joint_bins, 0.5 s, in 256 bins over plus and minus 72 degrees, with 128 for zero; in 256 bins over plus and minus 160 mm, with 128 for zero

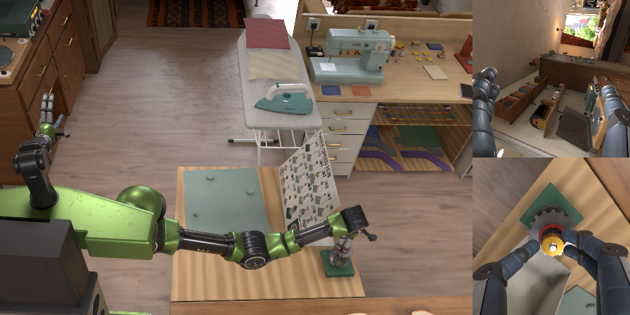R joints 80 58 60 26 -88 142, 253 -910 898, -1 1 -100, -81 58 1, 28, tips 0 -23 146, 12 21 147, -12 23 147. L joints 0 18 138 0 -87 0, 642 220 1121, 95 0 32, 32 0 -95, 126, tips 0 75 145, 12 -74 147, -12 -74 147. Torso joints 422. Base. Camera -622 -440 2203, 70 -3 -71, 3 -100 7

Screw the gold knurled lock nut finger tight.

129 151 81 142 108 63 37 128 134 128 128 123 128 128 121 128 128 128 128 128 128 128 255 128 128 128 128 128 128 128 128 128 128 128 128 128
